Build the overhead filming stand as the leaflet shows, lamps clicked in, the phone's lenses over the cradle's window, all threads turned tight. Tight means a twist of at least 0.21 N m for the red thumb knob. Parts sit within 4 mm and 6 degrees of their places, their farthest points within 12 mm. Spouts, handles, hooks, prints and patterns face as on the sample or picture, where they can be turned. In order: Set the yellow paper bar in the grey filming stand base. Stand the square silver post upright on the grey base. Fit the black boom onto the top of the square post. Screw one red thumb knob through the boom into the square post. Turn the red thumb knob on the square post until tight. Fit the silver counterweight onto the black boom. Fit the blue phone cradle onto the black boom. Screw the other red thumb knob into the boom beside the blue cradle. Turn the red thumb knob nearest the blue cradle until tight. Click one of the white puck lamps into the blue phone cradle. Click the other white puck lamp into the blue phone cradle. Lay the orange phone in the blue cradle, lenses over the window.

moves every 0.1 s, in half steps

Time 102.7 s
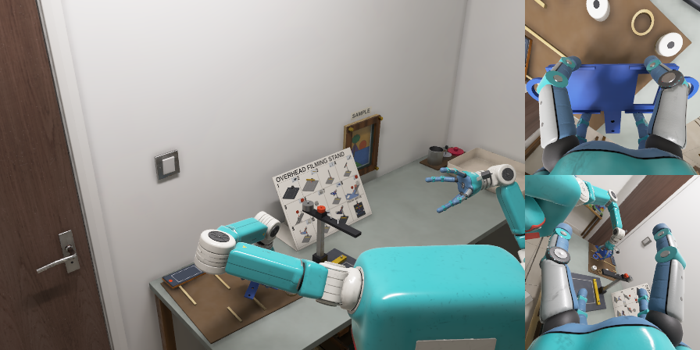C528 R634711617405507471470498595126t500427623i572500623m500572623r428500623e709765595 L493780611489597521591501542108t500562624i561500624m500440624r441500624e464709539

L548462509501536506500
L548462509501536506500
L548460509500538504500
L548460509497538503500i438501483m499561483r561501482
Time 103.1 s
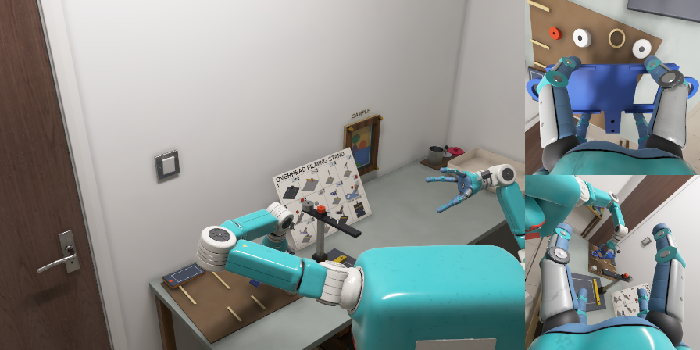C528 R634711617405507471470498595126t500427623i572500623m500572623r428500623e709765595 L503772613491597524599506514108t500562624i561500624m500440624r441500624e465709543

L550462508497536503500i438501483m499561483r561501482
L551462510497536503500i438501483m499561483r561501482
L548464509498536505500i439501483m498561483r561501482
L550462508498536505500i439501483m498561483r561501482e512498541
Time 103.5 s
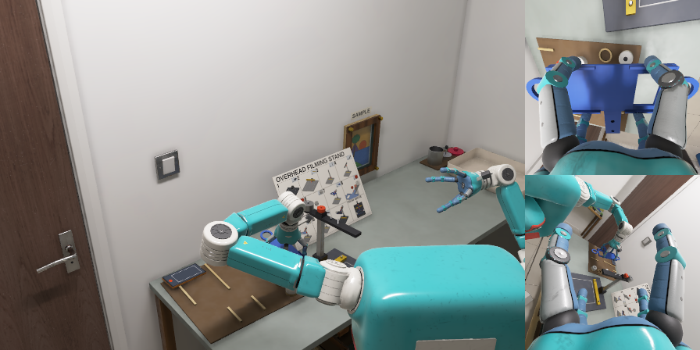C528 R634711617405507471470498595126t500427623i572500623m500572623r428500623e709765595 L514764615494597524599509486108t500562624i561500624m500440624r441500624e466711551

L550462508498536505500i439502484m498561483r561501482e515496542
L551464510498536505500i439502484m498561483r561502482
L551464510500536504500i439502484m498561483r561502482
L551464510502536504500i439502484m498561483r561502482
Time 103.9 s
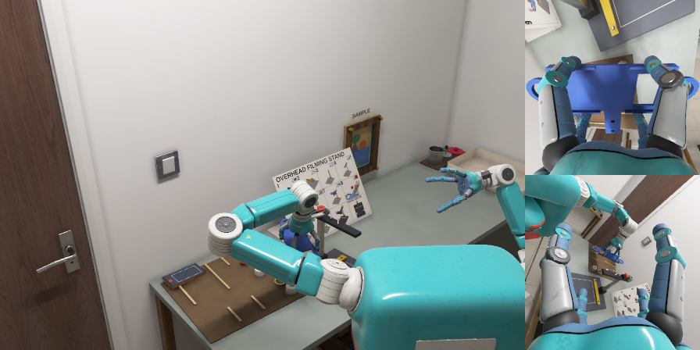C528 R634711617405507471470498595126t500427623i572500623m500572623r428500623e709765595 L526756617497597524590513459108t500562624i561500624m500440624r441500624e469710561

L552466509502538504500i439502484m498561483r561502482
L552466509501538506500i439502484m498561483r561502482
L553468511501536506500i439502484m498561483r561502482
L553472511500536504500i439502484m498561483r561502482
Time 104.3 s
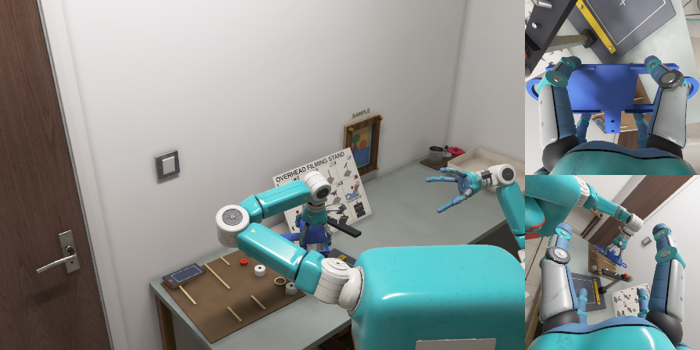C528 R634711617405507471470498596126t500427623i572500623m500572623r428500623e709765595 L537750620500597525574517435108t500562624i561500624m500440624r441500624e475710571

L554474513500536504500i439502484m498561483r561502482
L554476513498536505500i439502484m498561483r561502482
L554480513495536504500i439502484m497561483r561502482e540492545
L553484515495536504500i439502484m497561483r561502482
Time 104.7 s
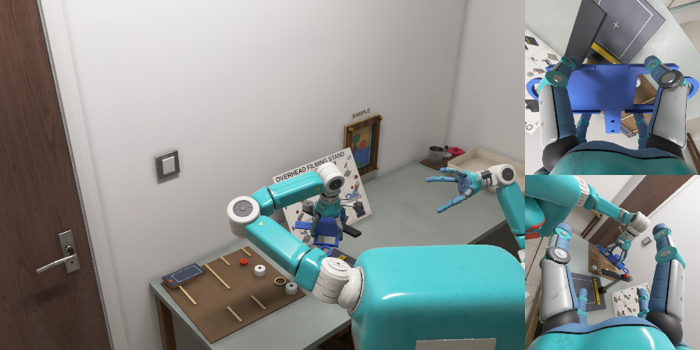C528 R634711617405507471470498596126t500427623i572500623m500572623r428500623e709765595 L549745623504597523553517417108t500562624i561500624m500440624r441500624e483709582

L551486516494536505500i439502484m497561483r561502482
L550490512492536506500i439502484m497561483r561502482
L547492511489536505500i439502484m497561483r561502482
L543494513487534506500i439502484m497561483r561502482
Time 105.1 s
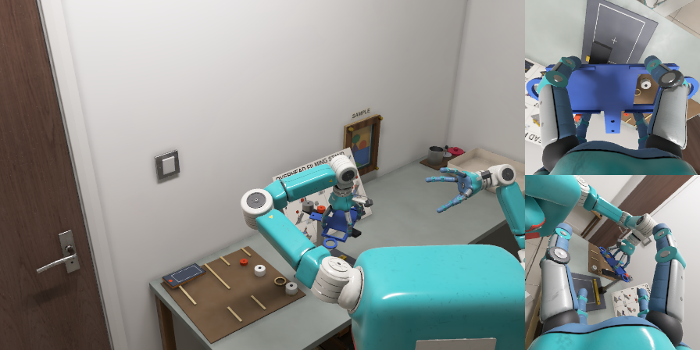C528 R634711617405507471470498596126t500427623i572500623m500572623r428500623e709765595 L560743626505599515527513405108t500562624i561500624m500440624r441500624e493709591

L539498513487532506500i439502484m497561483r561502482
L535504508486532504500i439503484m497561483r561502482
L527508507486530504500i439503484m497561483r561502482
L520512504486526504500i439503484m497561483r561502482e530502517
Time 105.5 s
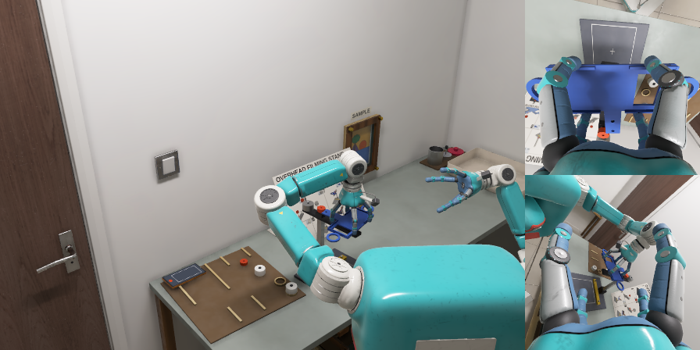C528 R634711617405507471470498596126t500427623i572500623m500572623r428500623e709765595 L568745629504600503503503400108t500562624i561500624m500440624r441500624e503710598

L514510502490518502500i439503484m497561483r561503482e519494509
Li439503484m497561483r561503482
Li439503484m497561483r561503482
Li439503484m497561483r561503482
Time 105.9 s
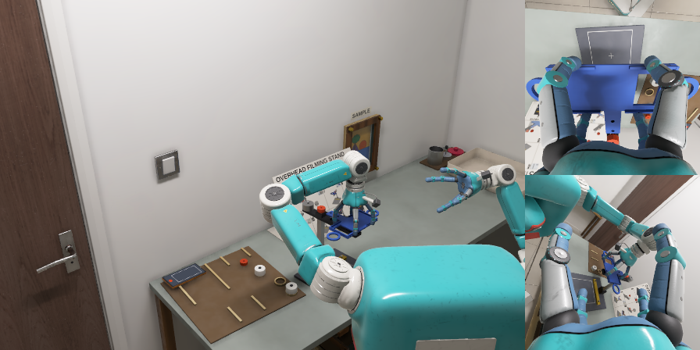C528 R634711617405507471470498595126t500427623i572500623m500572623r428500623e709765595 L570746629503600499494499400108t500562624i561500624m500440624r441500624e505710599

Li439503484m497561483r561503482
L499498498i439503484m497561483r561503482
L499500498501500502500i439503484m497561483r561503482
L501502497i439503484m496561483r561503482
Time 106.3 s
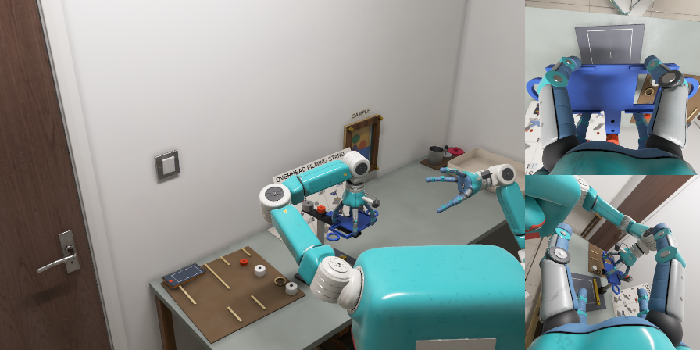C528 R634711617405507471470498595126t500427623i572500623m500572623r428500623e709765595 L570747629502600499495499400108t500562624i561500624m500440624r441500624e505710599

L501506497500502500500i439503484m496561483r561503482
L501508497i439503484m496561483r561503482
L498510496i439503484m496561483r561503482
L501510497i439503484m496561483r561503482
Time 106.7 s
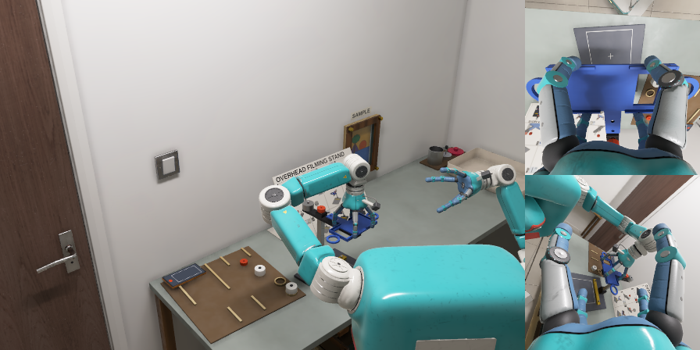C528 R634711617405507471470498595126t500427623i572500623m500572623r428500623e709765595 L570749629502600499494499400108t500562624i561500624m500440624r441500624e505711599

L499510498i440503484m496561483r561503482
L501510497i440503484m496561483r561503482
L501508497i440503484m496561483r561503482
L501504497i440503484m496561483r561503482
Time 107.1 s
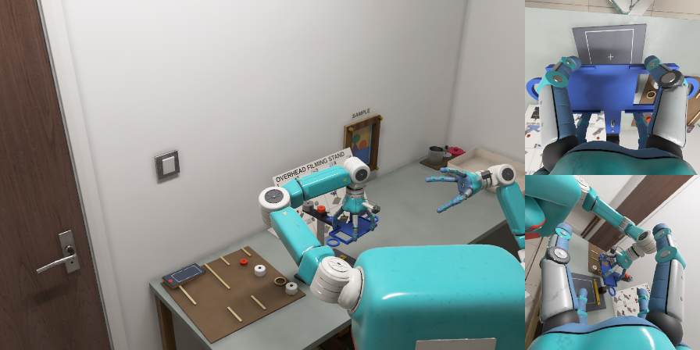C528 R634711617405507471470498595126t500427623i572500623m500572623r428500623e709765595 L570752629502600499494499400108t500562624i561500624m500440624r441500624e504712599

L499500498i440503485m496561484r561503482
Li440503485m496561484r561503482
Li440503485m496560484r561503482
Li440503485m496560484r561503482
Lt500478501i467502499m498533499r534502498
L501498497t500501500i500500501m500500501r500500501
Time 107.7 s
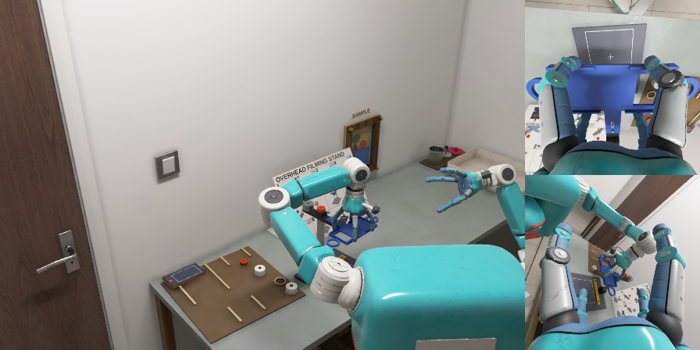C528 R634711617405507471470498595126t500427623i572500623m500572623r428500623e709765595 L570752629502600499494499400108t500562624i561500624m500440624r441500624e504713599

Lt500501500i501500500m500499500r499500500
Lt500502500i502500500m500498500r498500500
Lt500502500i502500500m500498500r497500500
Lt500508499i507500500m500493500r492500500
